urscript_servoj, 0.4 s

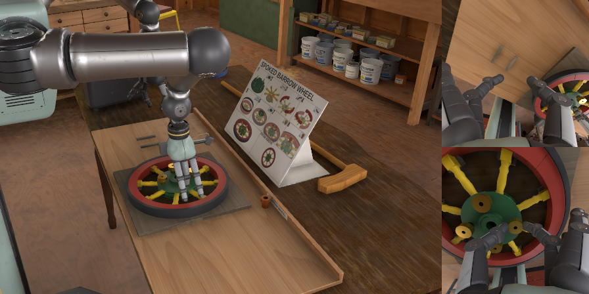R joints 93 20 -122 111 -61 -9 -90, 424 -92 839, 2 -2 -100, -3 -100 2, 20, tips 0 -20 144, 23 93 137, 0 18 146, -23 91 138. L joints 109 48 -127 118 -64 2 -84, 453 258 925, 0 -1 -100, 51 -86 1, 40, tips 0 29 145, 23 -103 129, 0 -28 146, -23 -103 129. Torso joints 775. Base. Camera 84 -1168 1587, 34 80 -49, 92 -40 0
servoj([1.6274, 0.3528, -2.1232, 1.9419, -1.0663, -0.1587, -1.5763]) # right
rq_move(215) # right
set_thumb([0.000, -0.020, 0.144]) # right
set_index([0.023, 0.093, 0.137]) # right
set_middle([0.000, 0.018, 0.146]) # right
set_ring([-0.023, 0.091, 0.138]) # right
servoj([1.9094, 0.8397, -2.2080, 2.0590, -1.1251, 0.0299, -1.4591]) # left
rq_move(175) # left
set_thumb([0.000, 0.029, 0.145]) # left
set_index([0.023, -0.103, 0.129]) # left
set_middle([0.000, -0.028, 0.146]) # left
set_ring([-0.023, -0.103, 0.129]) # left
set_torso([0.775])
set_base([0.000, 0.000, 0.0000])

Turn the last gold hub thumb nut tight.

servoj([1.5464, 0.3904, -2.0103, 1.9311, -1.1684, -0.1990, -0.7260]) # right
rq_move(244) # right
set_thumb([0.000, -0.005, 0.138]) # right
set_index([0.023, 0.082, 0.144]) # right
set_middle([0.000, -0.006, 0.135]) # right
set_ring([-0.023, 0.083, 0.143]) # right
servoj([1.9110, 0.8409, -2.2078, 2.0601, -1.1260, 0.0308, -1.4595]) # left
rq_move(174) # left
set_thumb([0.000, 0.030, 0.145]) # left
set_ring([-0.023, -0.103, 0.128]) # left
